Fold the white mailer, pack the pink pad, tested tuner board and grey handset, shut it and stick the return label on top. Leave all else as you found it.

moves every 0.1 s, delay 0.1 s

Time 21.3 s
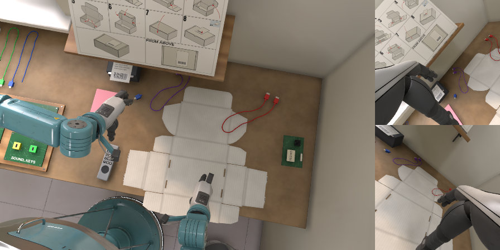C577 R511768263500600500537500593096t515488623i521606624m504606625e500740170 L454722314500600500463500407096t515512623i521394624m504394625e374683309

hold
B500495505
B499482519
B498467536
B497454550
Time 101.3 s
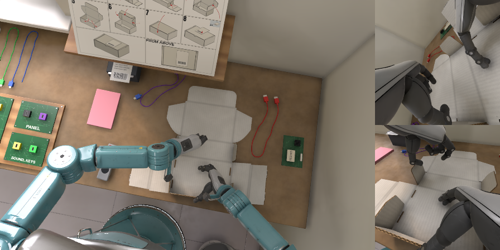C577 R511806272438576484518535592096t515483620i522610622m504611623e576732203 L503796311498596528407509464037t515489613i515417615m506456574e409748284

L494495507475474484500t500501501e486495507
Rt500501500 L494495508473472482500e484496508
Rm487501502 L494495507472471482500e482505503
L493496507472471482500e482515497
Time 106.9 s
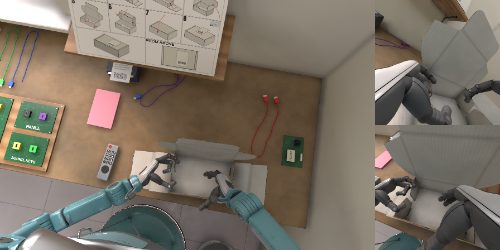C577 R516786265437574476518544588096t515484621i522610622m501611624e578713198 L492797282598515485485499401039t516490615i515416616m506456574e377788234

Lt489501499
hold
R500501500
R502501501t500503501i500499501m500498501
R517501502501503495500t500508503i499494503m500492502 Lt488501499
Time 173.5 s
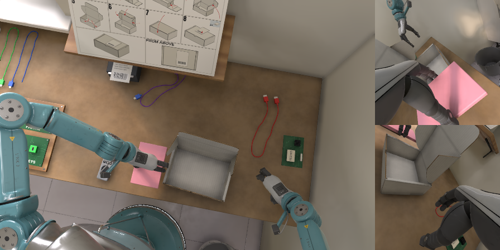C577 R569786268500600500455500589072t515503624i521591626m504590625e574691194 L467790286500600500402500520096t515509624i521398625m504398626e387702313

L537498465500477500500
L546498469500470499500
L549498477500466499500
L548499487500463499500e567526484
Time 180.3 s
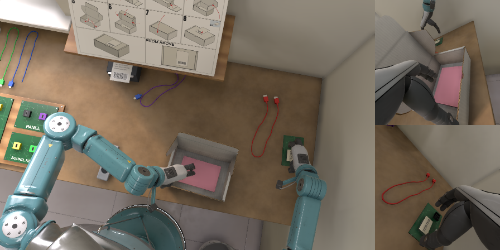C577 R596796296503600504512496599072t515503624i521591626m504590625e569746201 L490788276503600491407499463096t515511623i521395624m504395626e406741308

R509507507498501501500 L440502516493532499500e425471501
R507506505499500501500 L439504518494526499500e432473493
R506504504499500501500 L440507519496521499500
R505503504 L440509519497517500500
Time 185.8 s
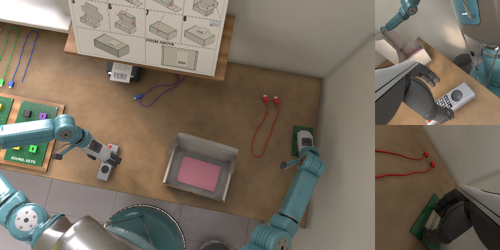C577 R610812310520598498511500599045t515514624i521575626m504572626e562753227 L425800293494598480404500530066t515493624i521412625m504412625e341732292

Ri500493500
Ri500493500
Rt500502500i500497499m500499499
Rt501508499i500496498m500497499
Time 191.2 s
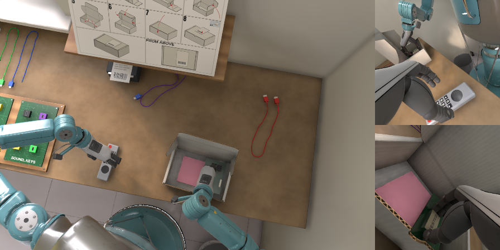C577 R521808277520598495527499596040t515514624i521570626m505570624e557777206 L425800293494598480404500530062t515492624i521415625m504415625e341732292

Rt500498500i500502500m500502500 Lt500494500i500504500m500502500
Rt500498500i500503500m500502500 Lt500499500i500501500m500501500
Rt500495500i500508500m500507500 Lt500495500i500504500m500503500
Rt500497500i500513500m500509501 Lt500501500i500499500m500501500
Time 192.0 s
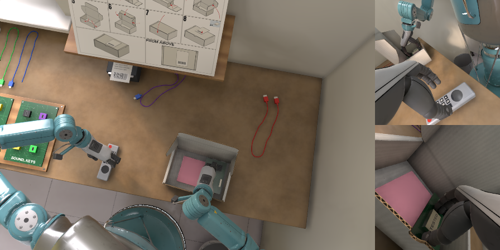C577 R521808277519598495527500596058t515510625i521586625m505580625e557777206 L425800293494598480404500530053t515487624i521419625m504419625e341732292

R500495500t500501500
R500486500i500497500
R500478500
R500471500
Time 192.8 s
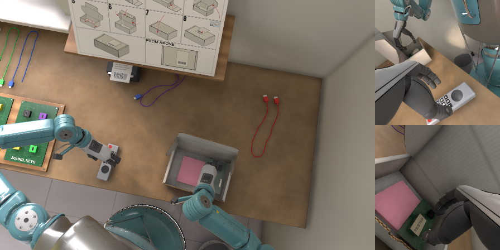C577 R521794277519598495525500597054t515512625i521582625m505581625e558773211 L425800293494598481404500530054t515488624i521418625m504419625e341732292

R504489486504476506500 L499509498508500498500
R508490484507471509500 L499511498508500497500
R511492485510468511500 L499512499507499497500
R512494486511467513500 L500512499506499498500
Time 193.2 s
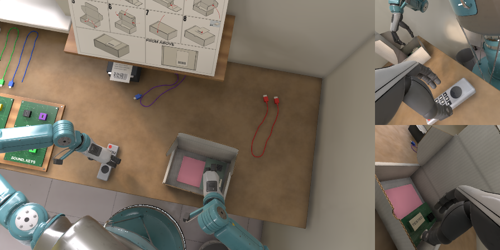C577 R523790272512599506493495600055t515512625i521582625m504582625e568766195 L425804293497600491404500529054t515488624i521418625m504419625e339732290

R513495486511469514500 L500512499504500499500
R514496490511473512500 L500509499
R515498494510478511500 L500506500
R514500495509480510500 L500504501
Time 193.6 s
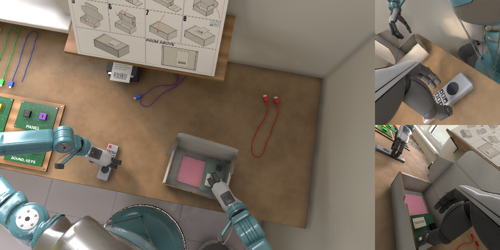C577 R526787267488597521453475585055t515512625i521582625m504582625e575748172 L425808293499600497404500529054t515488624i521418625m504419625e339733289

R516503496508479509500 L500505501
R519506497509476510500e494524506 L500506500
R521508499511474512500 L500507500
R523509500512473512500 L500507500
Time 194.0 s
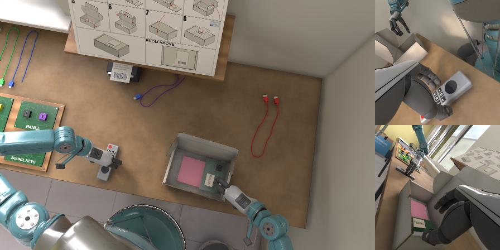C577 R533788265467591526434458563055t515512625i521582625m504582625e574749170 L425811293499600497404500529054t515488624i521418625m504419625e339734290

R521509500510474511500 L500506500
R515507501507480508500
R509505501505487505500
R504502500 Lm500499500
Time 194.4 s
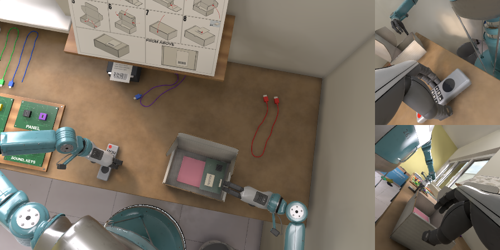C577 R541791265444580523427439531055t515512625i521582625m504582625e570762182 L425813293499600496404500529054t515488624i521418625m504419625e340734290

R501501500500498500500
hold
hold
Lt500496500i500504500m500504500
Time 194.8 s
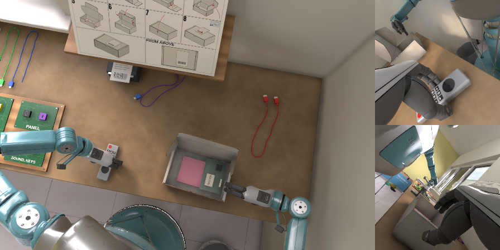C577 R542792265441578522426437526055t515512625i521582625m504582625e570764185 L425813293499600497404500529054t515488624i521418625m504418625e340734290

Lt500495500i500505500m500505500
Li500505500m500505500
Lt500496500i500505500m500505500
Lt500496500i500505500m500505500
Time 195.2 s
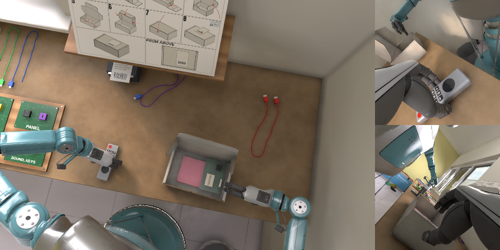C577 R542792265442578522426438526055t515512625i521582625m504582625e570764185 L425813293499600497404500529046t515484624i521423625m504423625e340734290

Lt500496500i500505500m500505500
Lt500499500i500501500m500501500
Lt500493499i500503499m500501499
Lt501488498i500506499m500502499
Lt501486498i500508499m500504499
L500499500t501486498i500509499m500506499
L500495500
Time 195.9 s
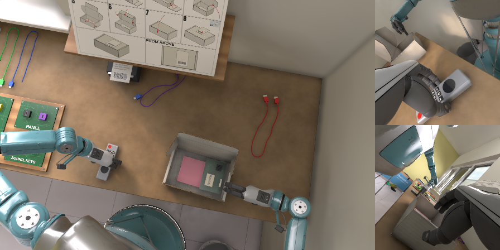C577 R542792265442578522426438526055t515512625i521582625m504582625e570764185 L425813293499600497404500529040t515481624i521426625m504426625e340734290

L500490500
L500483500t501486497
L500478500
L500475500
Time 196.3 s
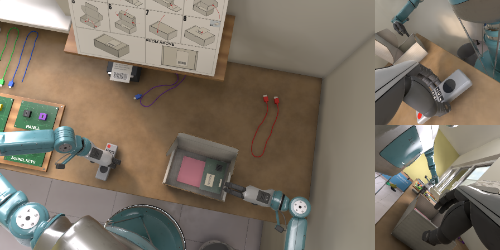C577 R542792265442578522426438526055t515512625i521582625m504582625e570764185 L425809293499600497404500529039t515481625i521427626m504426625e339733289

L500478500
L500487500
hold
hold
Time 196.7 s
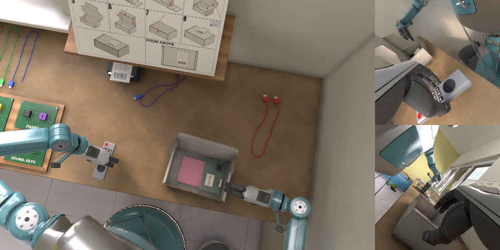C577 R542792265442578522426438526055t515512625i521582625m504582625e570764185 L425800293499600497404500529039t515481624i521427626m504426625e337731287

L509497498
L520492495
L535486491500501500500
L548482487500502500500e536506536
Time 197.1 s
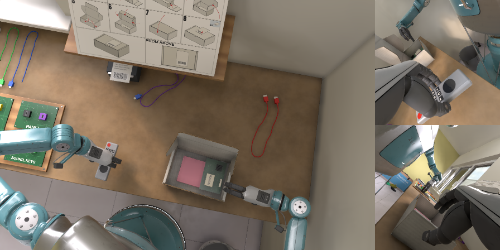C577 R542792265442578522426438526055t515512625i521582625m504582625e570764185 L429799292499600496404500529039t515481624i521427626m504426625e339732290

L556481483e548507541
L559483481500500500500e557506540
L559488477500497499500
L559492475500494499500
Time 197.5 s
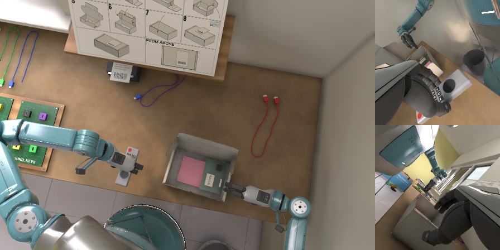C577 R542792265442578521426438526055t515512625i521582625m504582625e570764185 L451791286498600497405499531039t515481624i521427626m504426625e359735306

L558495474500491499500
L558497477500488499500
L557497483500483499500
L555498489499477500500e564510499
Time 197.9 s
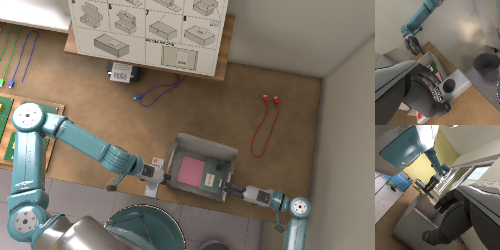C577 R542792265442578521426438526055t515512625i521582625m504582625e570764185 L476789275499600497402500519039t515481624i521427626m504426625e388740316

L549498500500474499500
L543500511500473499500
L533504522500474499500
L524509528500476500500
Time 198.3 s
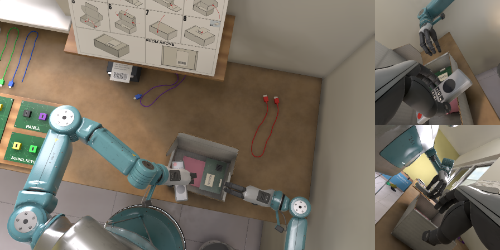C577 R542792265442578521426438526055t515512625i521582625m504582625e570764185 L497788275501600496401500484039t515481624i521427626m504426626e412744314

L514517525500482500500
L506525517500489500500
L501530510501494500500e497515496
L499531504e496514496
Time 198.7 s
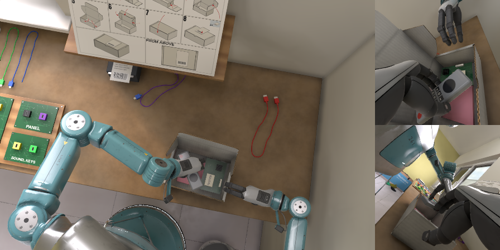C577 R542792265442578522426438526055t515512625i521582625m504582625e570764185 L504795284501600496409500459039t515481624i521427626m504426626e416749311

L498527501e496513496
L498521501e496511497
L499514500e497507498
L499509500
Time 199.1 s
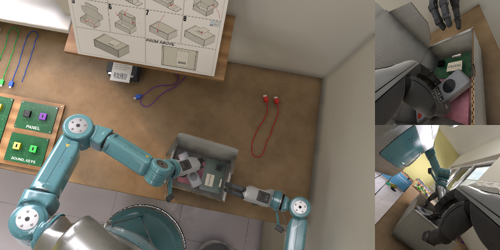C577 R542792265442578522426438526055t515512625i521582625m504582625e570764185 L504806285501600497410500457039t515481624i521427626m504426626e415754310

hold
hold
hold
Lt500493499i500505499m500503499
Lt500501500i500501500m500501500
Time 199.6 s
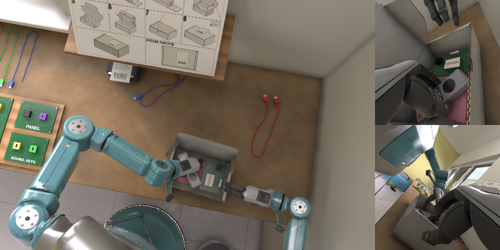C577 R542792265442578522426438526055t515512625i521582625m504582625e570764185 L503808285501600497410500457040t515481624i521427626m504426626e415755309

Li500499500m500499500
Lt500501500i500498500m500498500
Lt500501500i500497500m500497500
Lt500502500i500497500m500497500
Lt500504500i500495500m500496500
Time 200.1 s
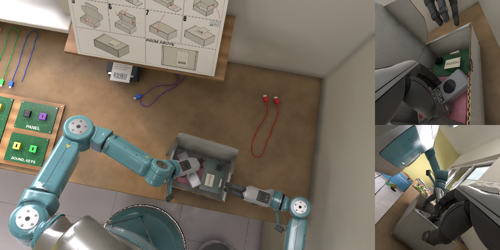C577 R542792265442578522426438526055t515512625i521582625m504582625e570764185 L503808285501600497410500457044t515483624i522425626m504424626e415755309

Lt500503500
Lt500501500i500498500
hold
hold
L500498500
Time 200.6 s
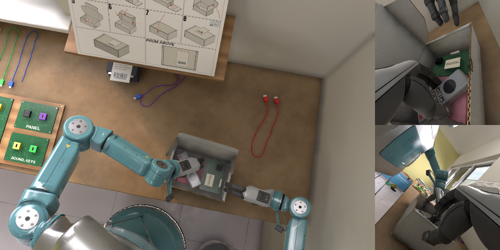C577 R542792265442578522426438526055t515512625i521582625m504582625e570764185 L503808285501600497410500457051t515486624i522420626m504420626e415755309

L500491500
L500482500
L500473500
L500466501
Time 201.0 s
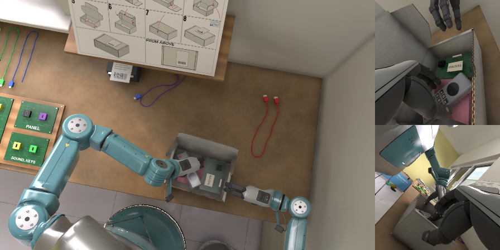C577 R542792265442578522426438526055t515512625i521582625m504582625e570764185 L503803285502600497410500457051t515486624i522420626m504420626e415753310

L500462501e504478507
L500463500e504477507
L500472500
L500486500
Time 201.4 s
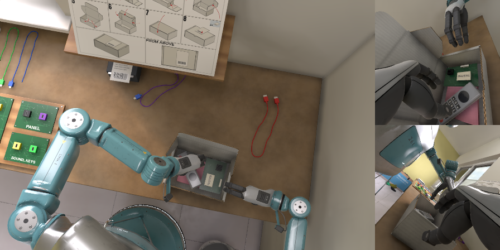C577 R542792265441578522426438526055t515512625i521582625m504582625e570764185 L503788285502600497410500457051t515486624i522420626m504420626e416745313

hold
hold
Rt500503500i500497500m500498501 L497500495500501496500t500497500i500503500m500503500
Rt500508500i500492500m500492501 L492500489499503492500t500494500i500505500m500506500
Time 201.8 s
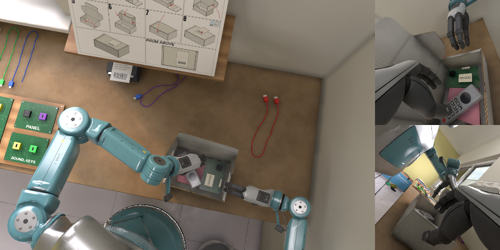C577 R542792265442578522426438526055t515512625i521581625m504582625e570764185 L503786285502600497410501457051t515486624i522420626m504420626e417743313

Rt500512500i500488500m500488500 L483500483499505486500i500505500
Rt500511500i500488500m500487500 L476499480499507480500t500495500i500506500m500506500
Rt500510500i500495500m500494500 L468498484499509475500t500496500i500506500m500506500
Rt500503500i500495500m500494500 L463498493499510472500t500496500i500506500m500506500
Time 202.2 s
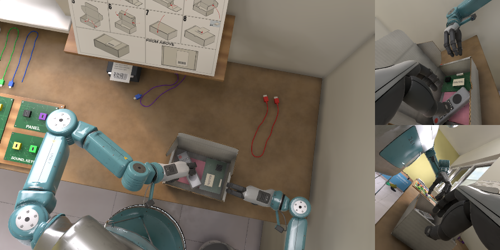C577 R542792265441578522426438526030t515524625i521568625m504569626e570764185 L497785278525597495409522465037t515480625i522427626m504428626e404750313

R499502500t500504500 L460499503499510472500t500496500i500507500m500506500e406514477
R499505500t500506498i500495499m500496499 L459498512499510473500t500495500i500507500m500506500e409502469
R499507499t500502500i500499500m500499500 L461498521499508478500t500495500i500507500m500506500
R498507500 L466498528500506484500t500495500i500507500m500506500
